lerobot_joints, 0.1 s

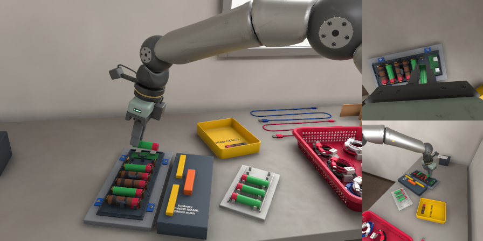R joints 40 55 -8 58 14 55 -26, 581 -490 911, 23 -10 -97, -41 -91 0, 16. Torso joints 488. Camera 604 216 1301, -17 -89 -43, -98 17 3
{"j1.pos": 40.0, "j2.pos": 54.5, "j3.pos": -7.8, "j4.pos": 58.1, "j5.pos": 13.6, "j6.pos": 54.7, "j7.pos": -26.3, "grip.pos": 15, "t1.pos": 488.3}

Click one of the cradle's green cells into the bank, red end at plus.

{"j1.pos": 41.4, "j2.pos": 57.2, "j3.pos": -5.3, "j4.pos": 54.5, "j5.pos": 13.3, "j6.pos": 55.7, "j7.pos": -32.4, "grip.pos": 0, "t1.pos": 488.3}
